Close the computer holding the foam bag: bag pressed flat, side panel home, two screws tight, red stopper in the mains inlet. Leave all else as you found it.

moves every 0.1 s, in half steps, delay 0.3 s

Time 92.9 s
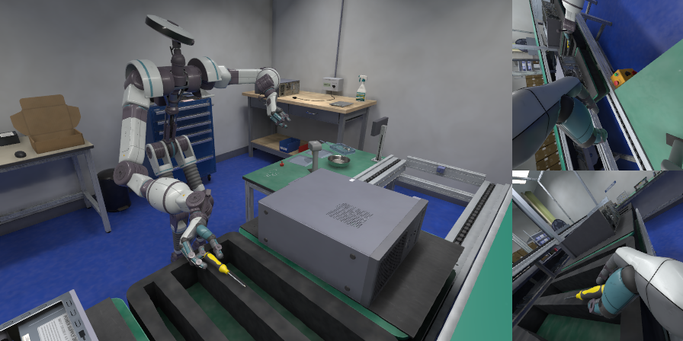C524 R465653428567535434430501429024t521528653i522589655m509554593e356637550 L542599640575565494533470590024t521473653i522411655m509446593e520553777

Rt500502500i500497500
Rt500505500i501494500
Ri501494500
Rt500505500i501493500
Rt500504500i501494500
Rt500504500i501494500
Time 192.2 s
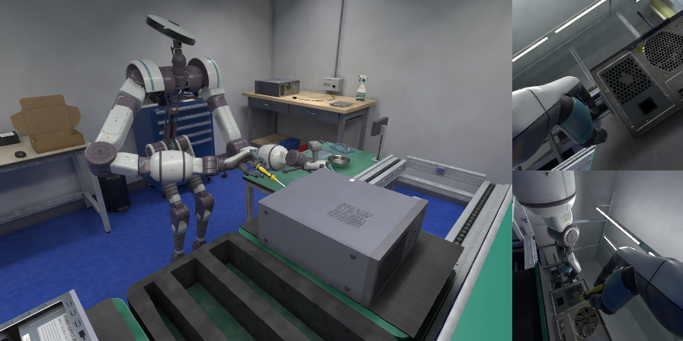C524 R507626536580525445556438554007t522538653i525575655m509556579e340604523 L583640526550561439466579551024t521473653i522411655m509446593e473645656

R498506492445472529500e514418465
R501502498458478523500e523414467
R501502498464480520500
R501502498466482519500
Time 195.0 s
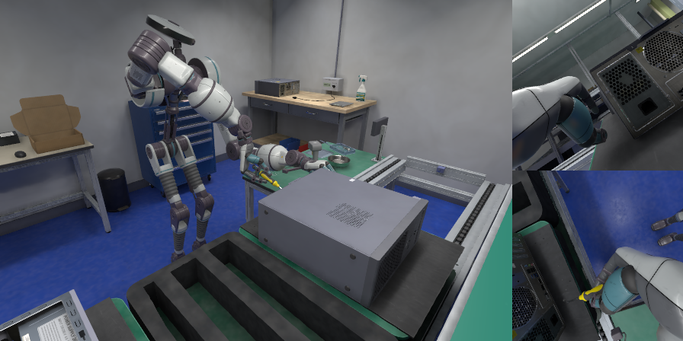C524 R510634536581552473445584498007t522538653i525575655m509556579e406506528 L583640526550561439466579551024t521473653i522411655m509446593e473645656

R510520498500506500500e503534489
R514520497500508500500e506536490
R512522499500506500500e503538489
R511512495e497534488
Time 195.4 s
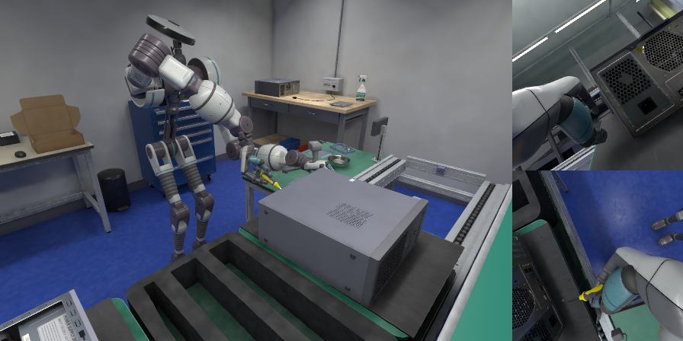C524 R512636536580552472445584499007t522538653i525575655m509556579e406510527 L583640526550561439466579551024t521473653i522411655m509446593e473645656

R509508494e495530489
R505506495e493526489
hold
hold
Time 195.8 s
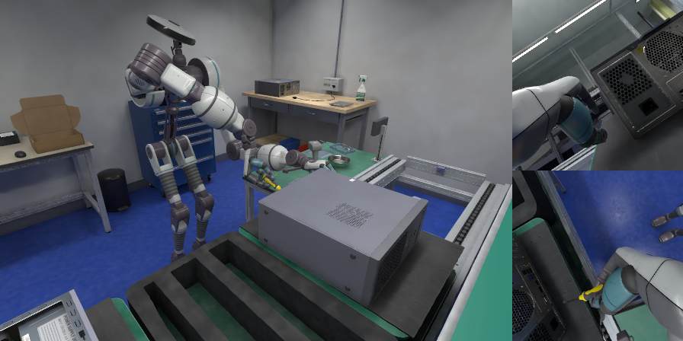C524 R514639535579553469445583501007t522538653i525575655m509556579e407518525 L583640526550561439466579551024t521473653i522411655m509446593e473645656

hold
hold
hold
hold
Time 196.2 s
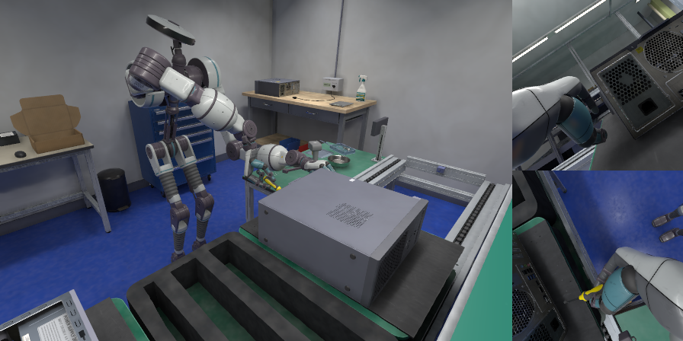C524 R514640535580552470445584501007t522538653i525575655m509556579e406520524 L583640526550561439466579551024t521473653i522411655m509446593e473645656

hold
R501502498e495508495
R500502494e489518490
R502504493e486526487
R503502495e489526488
R503504497e491526490
R505500497e492522492
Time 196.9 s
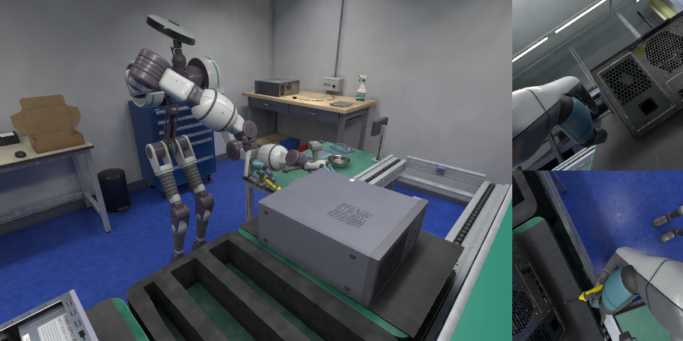C524 R515640534579553470445584501007t522538653i525575655m509556579e404523522 L583640526550561439466579551024t521473653i522411655m509446593e473645656

R505500497e492524492
R503502497e490520492
R501504498e495516495
R504500499e498504499 L500498500
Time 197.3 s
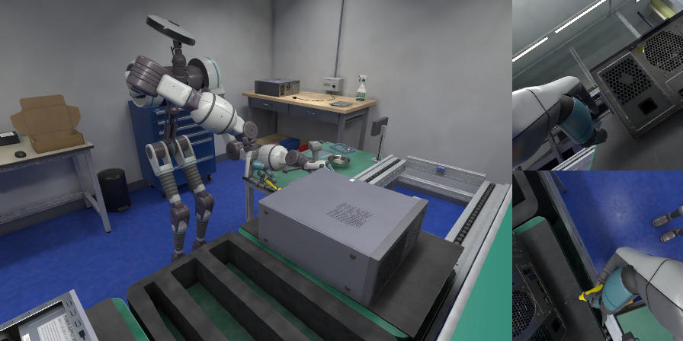C524 R516640533580553470445584501007t522538653i525575655m509556579e403528520 L583640526550561439466579551024t521473653i522411655m509446593e473645656

hold
hold
R497498503
R493496504
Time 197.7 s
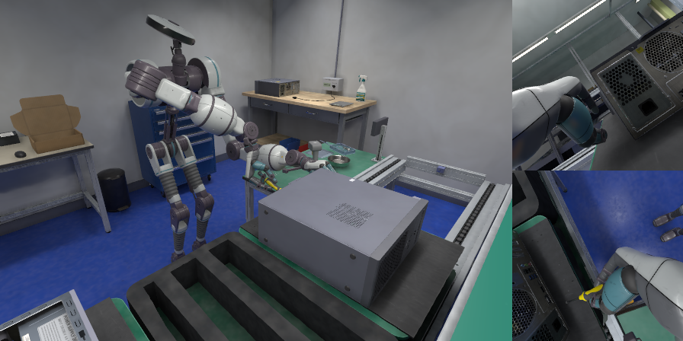C524 R516641533580553470445584501007t522538653i525575655m509556579e402530520 L583640526550561439466579551024t521473653i522411655m509446593e473645656

R491494504
R491494506
hold
hold
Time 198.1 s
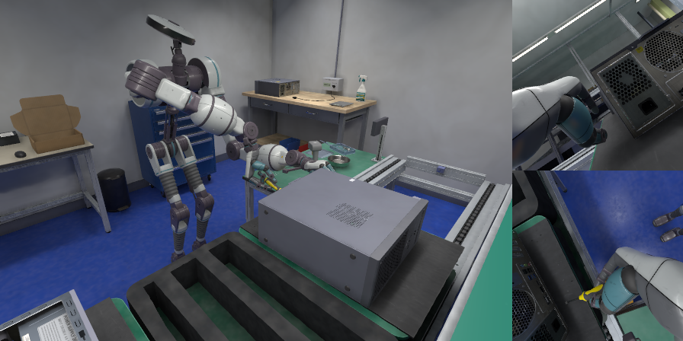C524 R515640533580552470445584501007t522538653i525575655m509556579e401529520 L583640526550561439466579551024t521473653i522411655m509446593e473645656

R500500500
hold
hold
hold
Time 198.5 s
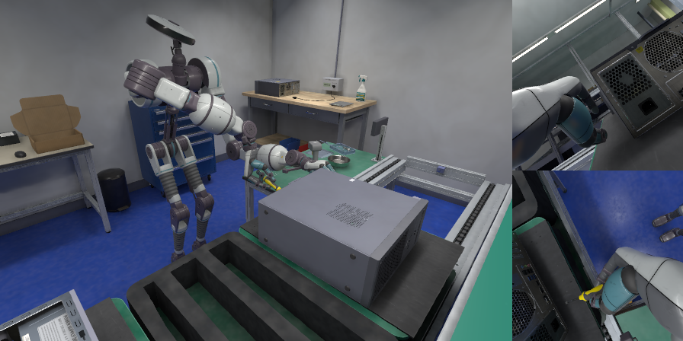C524 R514640534580552470445584501007t522538653i525575655m509556579e401529519 L583640526550561439466579551024t521473653i522411655m509446593e473645656

hold
R498494500t505522493 L495484512
R495486503 L490466525
R493478504 L484446541e481518515
R491474506 L480434551e481518521
R492472508 L478428557e488518526
R492470508 L477428554e489514521
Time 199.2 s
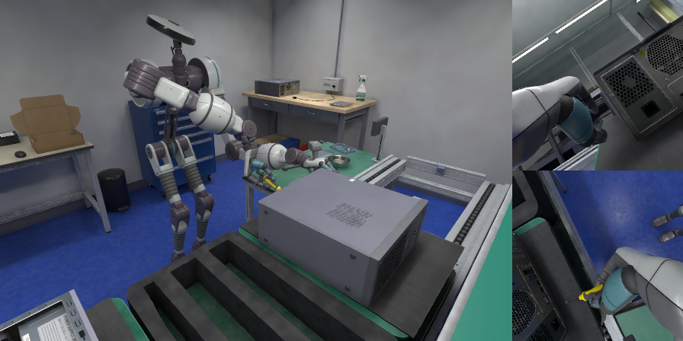C524 R514638534580552470445584501008t523538653i525575655m509556579e400528519 L582636530550561439466579551024t521473653i522411655m509446593e470647658

R492476508498502499500 L480430549502502500500e488510511
R494476508495502495500 L481430538503506497500
R496482507492502494500 L484438517507514486500
R496488509492504494500 L486454493509522479500
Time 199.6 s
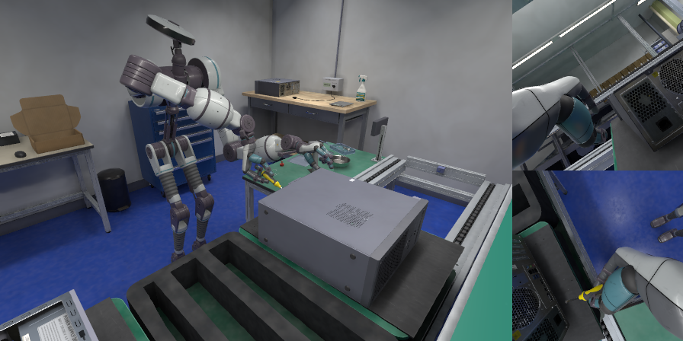C524 R512632536580552469445584501008t524538653i525575655m509556579e397524519 L577621541550561439466579552024t521473653i522411655m509446593e466651662

R497490511490504494500e507492504 L493464479512524474500
R497490511490502492500e508488506 L493468473512526474500
R496490509490502492500e505496503 L493468471512528474500
R496486507490504492500e505498503 L491466471509528473500
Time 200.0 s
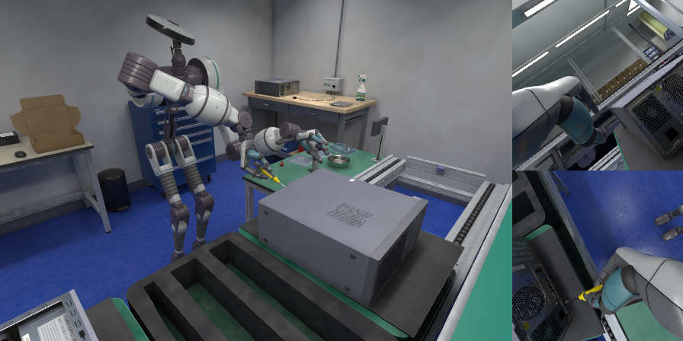C524 R511628538581546464449586497008t524538653i525575655m509556579e398522519 L573608542550559437484578560024t521473653i522411655m509446593e478648669

R494492510492504492500e507502502 L491470471509526473500
R498488509492504492500 L493468471510526475500
R498492507490504494500 L494470470512528474500e594424529
R501486504490502492500 L494466470512528474500e586418521
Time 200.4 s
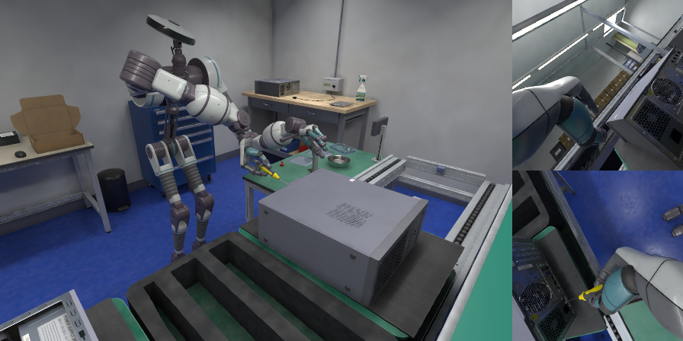C524 R510626539583540460453588492008t524538653i525575655m509556579e399521520 L571602537550555433508574567024t521473653i522411655m509446593e498638679

R502490501490502492500 L494468469512526474500e571424504
R502492501490504494500 L488476462512526474500
R506490499490504494500 L481482443510526475500
R510488498490504494500t503522493 L475490426510524477500
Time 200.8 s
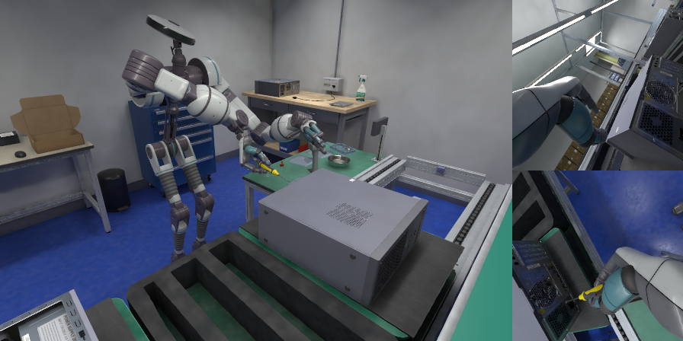C524 R510623540584532455459590486008t524538653i525575655m509556579e401521521 L569594530548551428537563569024t521473653i522411655m509446593e514624682

R511492493490504494500 L468500417511520479500
R513492493488504495500 L465504414510518481500
R512492491488504495500 L466506416508518482500
R513492493490504494500 L466506418508516482500
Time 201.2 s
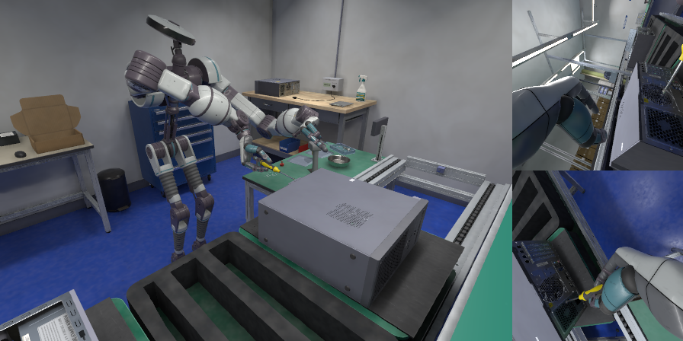C524 R511621540583526452461590482008t524538653i525575655m509556579e404522522 L565592518544549425556551566024t521473653i522411655m509446593e519614671

R513492493490504494500 L472504431506514484500
R509492494493504496500 L475504444505512488500
R507494496495502497500 L484504461504508491500
R506496499496500499500 L487500472504504493500
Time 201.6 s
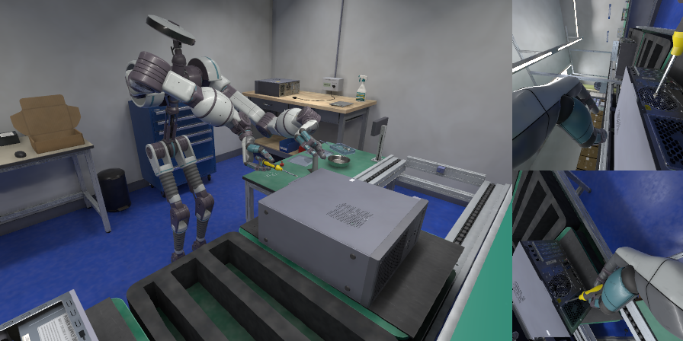C524 R514619538583519447464590476008t523538653i525575655m509556579e407523524 L558593500542547422570538561024t521473653i522411655m509446593e516606655

L495502487503502497500
hold
L500500500
hold
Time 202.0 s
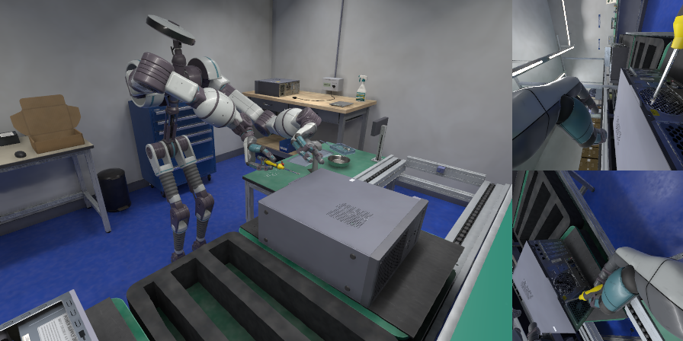C524 R516618537583516446465589473008t523538653i525575655m509556579e409523524 L554594492541547422575532558024t521473653i522411655m509446593e515603649

hold
hold
hold
R503502495503500497500
R506504490505500495500e490504494
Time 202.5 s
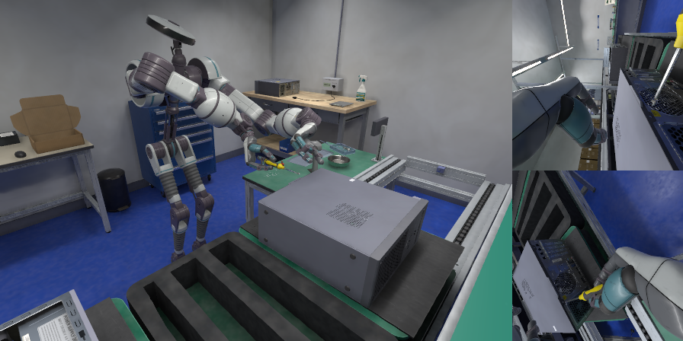C524 R516618537583516446465589473008t523538653i525575655m509556579e409523524 L554594492540547422575532558024t521473653i522411655m509446593e515603649

R508508483508498492500e483508490
R510508481510496489500t502522493e478510487
R510508483510498491500e478514485
R509502487509498494500e483510490
R508498492505498495500
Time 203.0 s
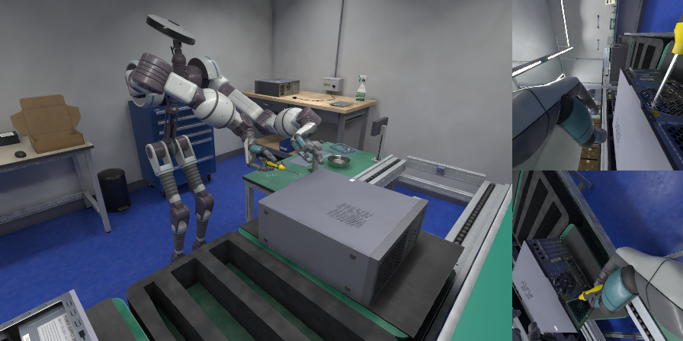C524 R517619534584514447469592476008t523538653i525575655m509556579e406525522 L554594492540547422575532558024t521473653i522411655m509446593e515602649

R505500495503500495500
R501502498
hold
hold
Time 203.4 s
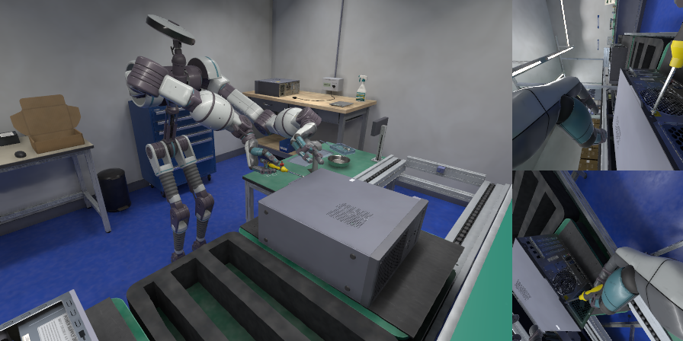C524 R519620532585513448474595481007t523538653i525575655m509556579e403527521 L554594492540547422575532558024t521473653i522411655m509446593e515602649

hold
hold
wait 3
R501502498
hold
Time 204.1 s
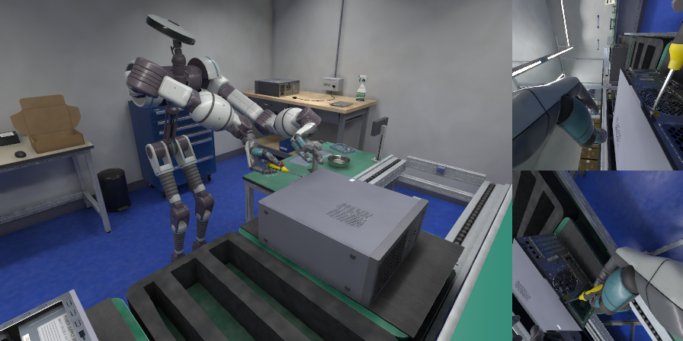C524 R519620532585513448474595481008t523538653i525575655m509556579e403527521 L554594492540547422575532558024t521473653i522411655m509446593e515602649

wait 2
R502500500
hold
R501500498
R501500498
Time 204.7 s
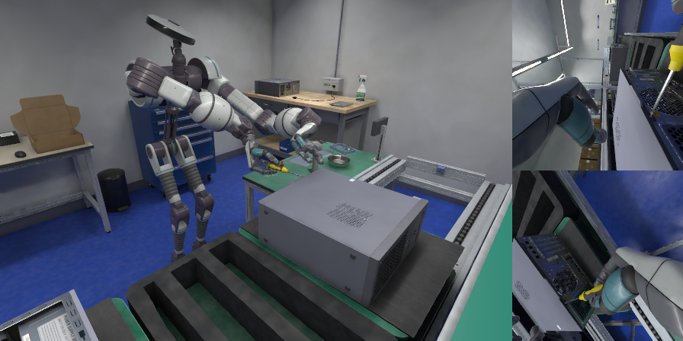C524 R519620531585513448474595481008t523538653i525575655m509556579e403528521 L554594492540547422575532558024t521473653i522411655m509446593e515602649

R501500498
R502500500
R502498500
hold
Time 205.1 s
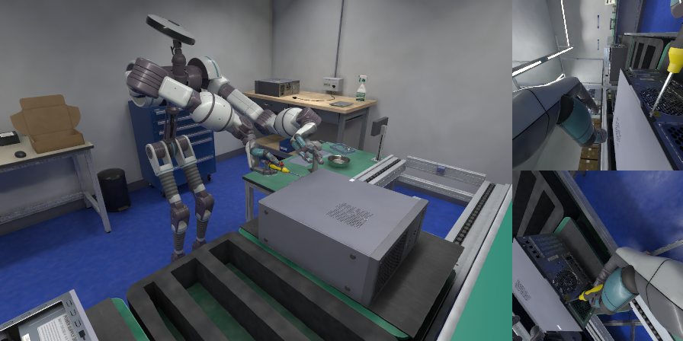C524 R520620531585513448474595481007t523538653i525575655m509556579e403528521 L554594492540547422575532558024t521473653i522411655m509446593e515602649

R501500498
hold
hold
hold
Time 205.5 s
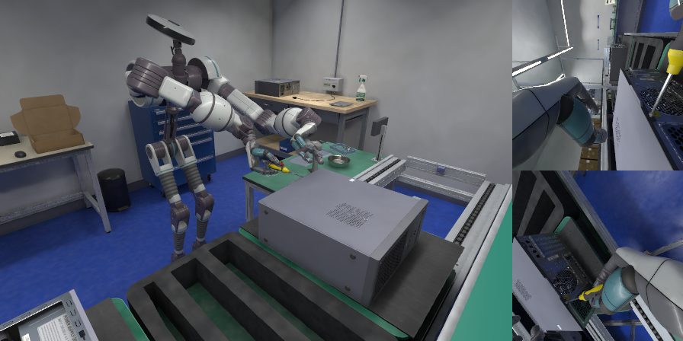C524 R520620531585513448474595481008t523538653i525575655m509556579e403528521 L554594492540547422575532558024t521473653i522411655m509446593e515602649

hold
hold
hold
R502500500
hold
hold
hold
hold
hold
R501500498
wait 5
